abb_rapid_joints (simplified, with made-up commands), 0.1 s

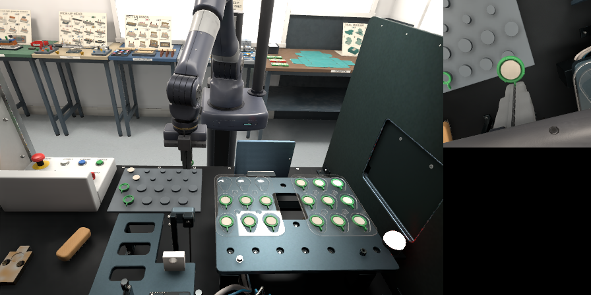R joints 16 43 82 0 55 -15, 529 -131 174, 0 0 -100, 2 100 0, 1. Torso joints 573. Base. Camera 1140 -66 646, -83 4 -56, 3 100 4
MoveAbsJ [15.6,43.1,81.7,-0.2,55.2,-14.6], v10, fine, tool0;
g_MoveTo 1.3;
Set_torso [572.5];
Set_base [0.0,0.0,0.0];

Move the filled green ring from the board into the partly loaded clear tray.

MoveAbsJ [9.7,42.0,80.5,0.3,57.5,-9.3], v400, fine, tool0;
g_MoveTo 0.4;
